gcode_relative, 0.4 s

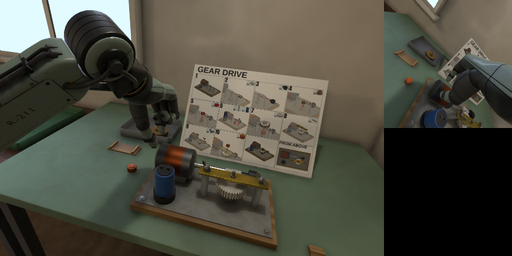R 432 -441 154, 9 -17 -98, 96 -26 13, 19, tips 19 29 149, 20 83 150, 8 52 89, -13 48 79. Camera -3 -504 410, 88 -4 -47, -1 -100 7

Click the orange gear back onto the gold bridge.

G91 G1 X29.8 Y64.3 Z-40.2 A7.9 B4.5 C0.4 S19.2
